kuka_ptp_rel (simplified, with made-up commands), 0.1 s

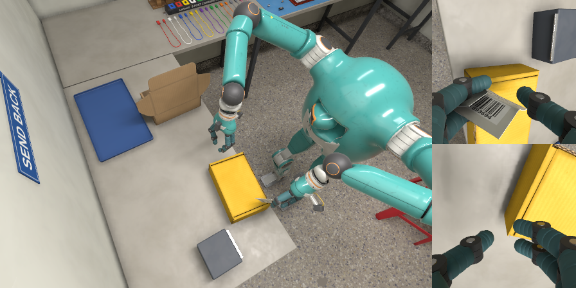R joints 130 61 -104 98 108 -62 -47, 556 -122 145, 22 14 -97, -27 96 8, 20, tips 0 -19 146, 12 18 147, -12 18 147. L joints 140 75 -112 129 -101 60 80, 494 170 161, 51 -5 -86, 86 -9 51, 26, tips 0 22 146, 12 -21 146, -12 -21 146. Torso joints 434. Base. Camera 817 239 956, -27 -40 -88, -87 49 5

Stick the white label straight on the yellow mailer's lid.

R: PTP_REL {A1 -0.03, A2 0.00, A3 0.00, A4 -0.05, A5 0.02, A6 0.00, A7 -0.05}
R: GRIP(20.3)
L: PTP_REL {A1 0.58, A2 -1.04, A3 0.33, A4 -0.59, A5 0.73, A6 0.93, A7 -0.64}
L: GRIP(25.9)
